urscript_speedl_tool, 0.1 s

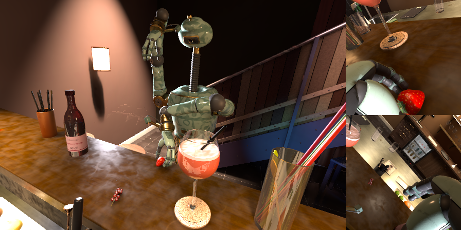R -80 -9 712, 0 100 0, -39 0 -92, 81, tips 13 -10 103, 18 89 104, 3 90 105. L -27 369 551, -31 93 -22, -58 0 81, 46, tips 13 -10 105, 18 -69 106, 4 -69 105. Camera 388, 1 31 95, 100 -5 0

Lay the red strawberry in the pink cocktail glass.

speedl(in_tool([0.000, 0.000, 0.000, 0.00, 0.00, 0.00]), a=5) # right
rq_move(0) # right
set_thumb([0.000, 0.000, 0.000]) # right
set_index([0.000, 0.000, 0.000]) # right
set_middle([0.000, 0.000, 0.000]) # right
speedl(in_tool([0.000, 0.000, 0.000, 0.00, 0.00, 0.00]), a=5) # left
rq_move(113) # left
set_thumb([0.000, 0.000, 0.000]) # left
set_index([0.000, -0.018, -0.010]) # left
set_middle([0.000, 0.000, 0.000]) # left
